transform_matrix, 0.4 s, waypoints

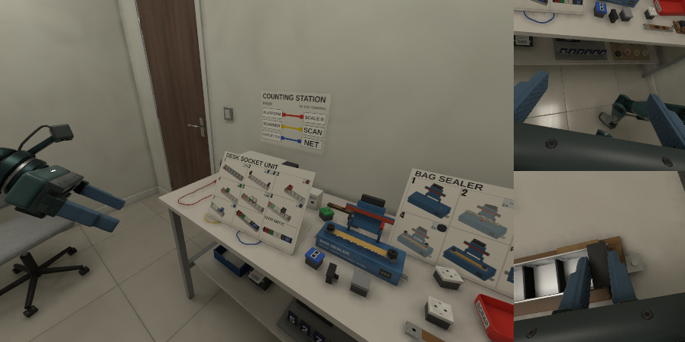R -6 -841 57, 44 -44 -78, -71 -71 0, 20. L 455 226 341, 15 -74 -66, -88 -40 24, 110. Base. Camera 121 -7 564, 91 -8 -41, -9 -100 0
right matrix: 0.554 -0.707 0.440 -0.006 -0.551 -0.707 -0.442 -0.841 0.624 0.002 -0.782 0.057; gripper: 0.020
left matrix: 0.440 -0.885 0.152 0.455 -0.547 -0.398 -0.737 0.226 0.712 0.242 -0.659 0.341; gripper: 0.110
base: 0.000 0.000 0.000

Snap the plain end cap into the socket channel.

right matrix: 0.561 -0.705 0.434 -0.006 -0.560 -0.709 -0.428 -0.841 0.610 -0.003 -0.793 0.063; gripper: 0.014
left matrix: 0.440 -0.885 0.151 0.455 -0.548 -0.398 -0.736 0.225 0.711 0.241 -0.660 0.342
